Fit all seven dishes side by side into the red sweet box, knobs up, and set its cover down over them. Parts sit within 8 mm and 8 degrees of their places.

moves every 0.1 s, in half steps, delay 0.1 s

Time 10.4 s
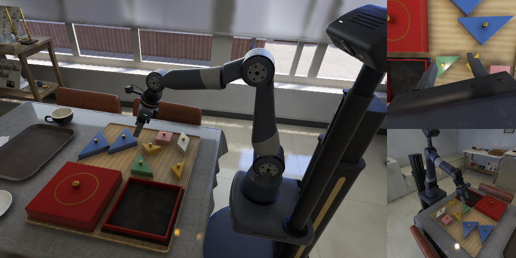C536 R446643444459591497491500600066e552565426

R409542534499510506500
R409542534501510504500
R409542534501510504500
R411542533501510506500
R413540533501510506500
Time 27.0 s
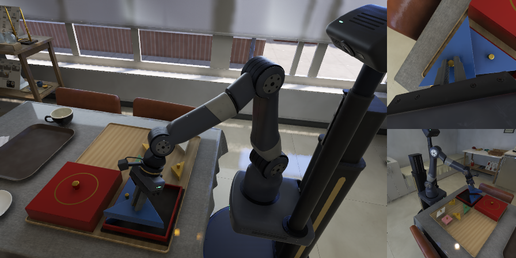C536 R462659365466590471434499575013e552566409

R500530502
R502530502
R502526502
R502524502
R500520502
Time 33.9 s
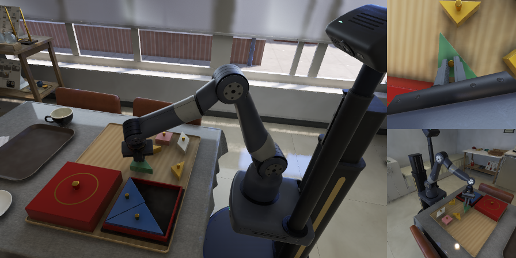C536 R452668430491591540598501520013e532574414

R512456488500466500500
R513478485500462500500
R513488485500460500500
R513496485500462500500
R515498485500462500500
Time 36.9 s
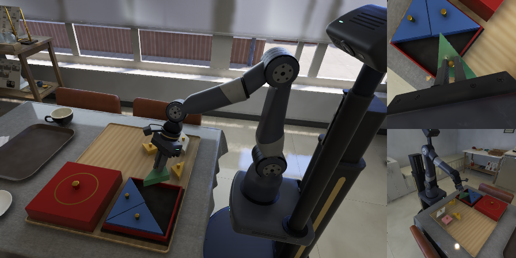C536 R474657405470591473432500574013e565562419

R516498487500462500500
R515498485500460500500
R515498485500460500500
R515498485500462500500
R515498485500462500500
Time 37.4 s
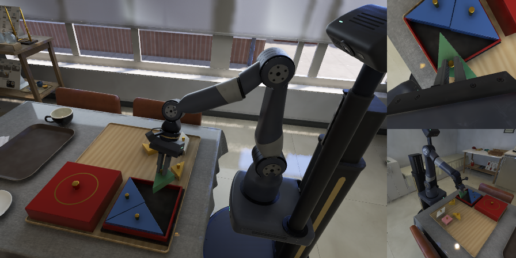C536 R478657400483592463409500541013e562563420

R515500485500462498500
R516500487500462498500
R516498487500462500500
R516498487498462500500
R514498489498468500500
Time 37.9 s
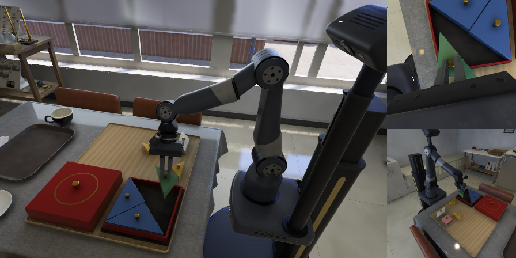C536 R482657396498592460400500505013e558563419

R510498490500474500500
R507498493500482500500
R506498497500488500500
R504498499
hold
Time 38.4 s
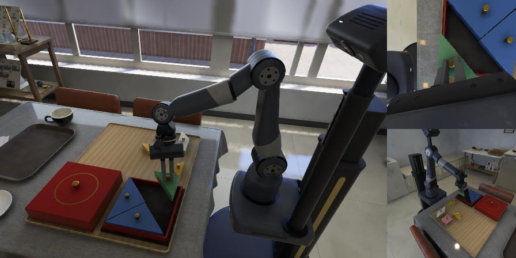C536 R485657393507592461401500483013e555564419

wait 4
R501500504
hold
hold
hold
R502504500498498500500
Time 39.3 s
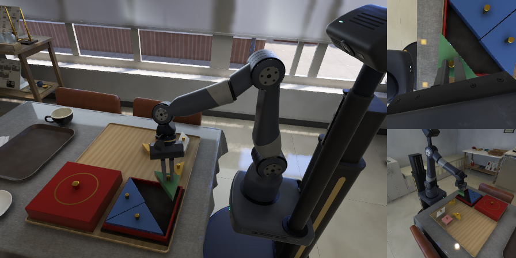C536 R485658394507592461401500483013e555564419

R502512500498498502500
R500522500
R500528500
R500530502
R502530502
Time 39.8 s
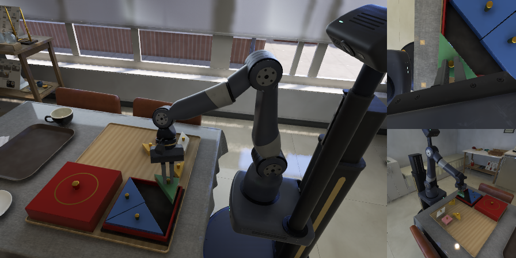C536 R485662393507592460402499482013e553565419

R502528502
R502522502
R505520503
R505516505
R505512503
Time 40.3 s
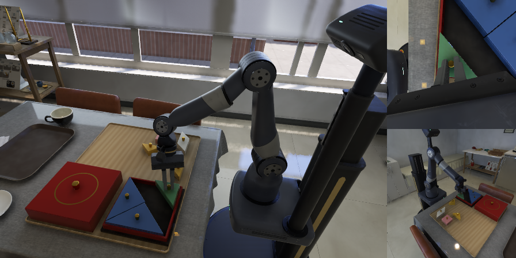C536 R485670394507592460402499482013e549566419

R504508501
hold
hold
R500500502500500500540
R500500502500500500540
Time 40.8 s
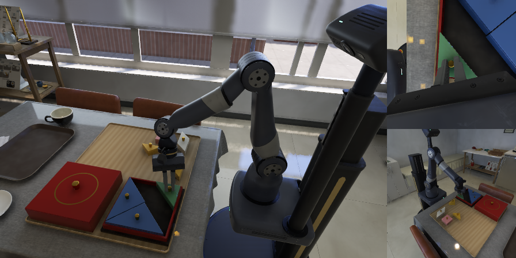C536 R486672394506591460402499482013e549566419

R502498502500500500540
R502496500500500500540
R500484502500500500533
R501470506500504500500
R504470522500514500500
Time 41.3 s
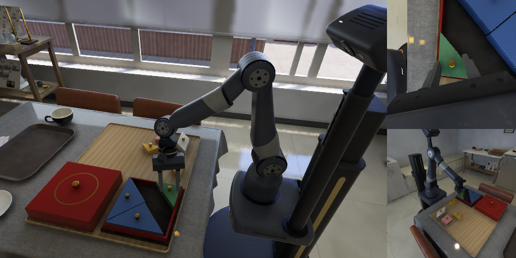C536 R486671394506591460402499482052e549566419

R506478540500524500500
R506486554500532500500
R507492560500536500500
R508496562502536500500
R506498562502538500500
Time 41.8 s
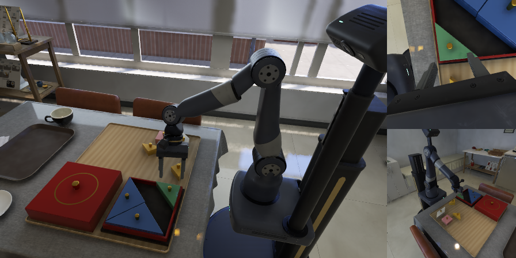C536 R487665404498591460400499502067e558563421

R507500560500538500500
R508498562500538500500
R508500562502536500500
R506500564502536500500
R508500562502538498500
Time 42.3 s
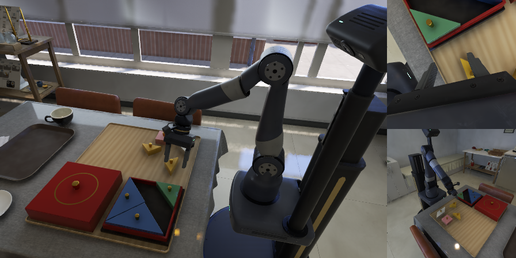C536 R488665420484591463407499537067e564562423

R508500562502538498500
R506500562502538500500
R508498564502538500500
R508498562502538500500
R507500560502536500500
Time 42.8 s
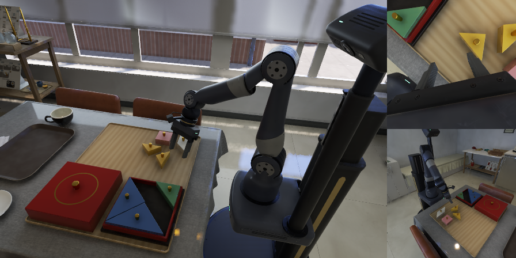C536 R490665437473592471426500568067e568562424

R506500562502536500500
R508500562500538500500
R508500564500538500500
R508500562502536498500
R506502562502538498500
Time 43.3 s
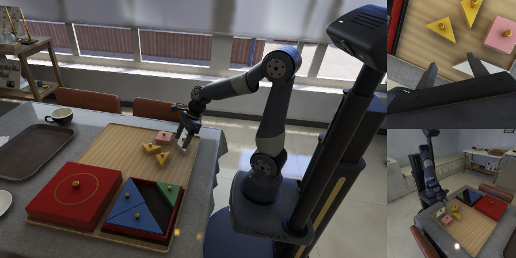C536 R492665456464592483457500590067e569562425

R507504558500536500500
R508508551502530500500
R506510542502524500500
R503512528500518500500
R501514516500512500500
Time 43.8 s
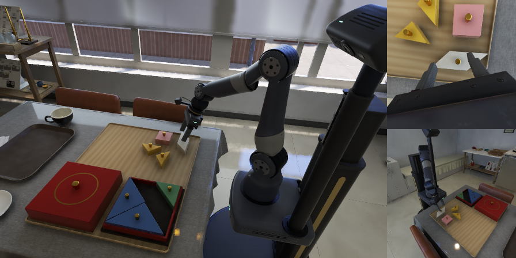C536 R494666470462592495484499599067e567562428

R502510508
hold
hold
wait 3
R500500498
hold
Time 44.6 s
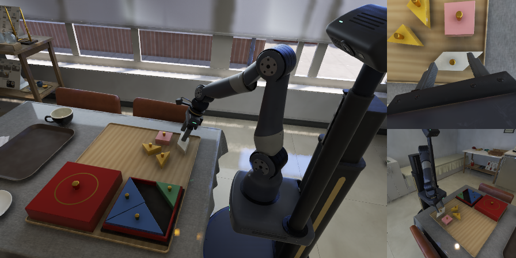C536 R494669473462592497492499600067e566563430

hold
hold
R500514500500500500460
R500528500500500500460
R500530500500500500460
R500522502500500500460
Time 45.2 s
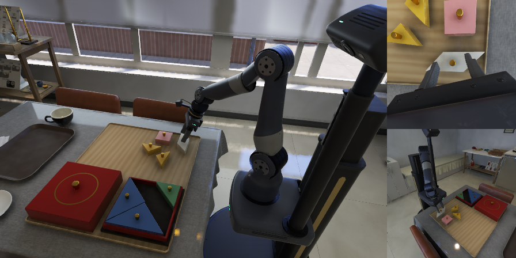C536 R494672473462592497492500600052e565563431

R500510500500500500460
R500502500500500500466
hold
hold
hold
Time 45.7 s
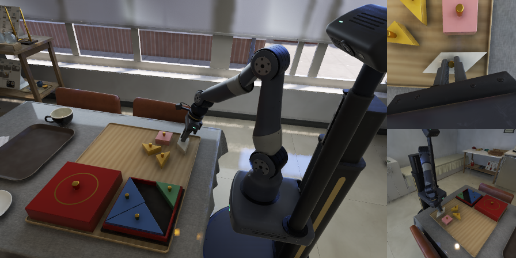C536 R494675473462592497492499600013e563563433

R502498500
R502486500
R500468498
R498450488
R497436474
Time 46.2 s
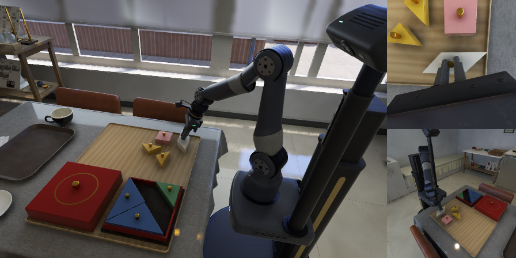C536 R494670472462592497492500600013e565563431

R496440446
R491452420
R488468407
R487482401
R487492399
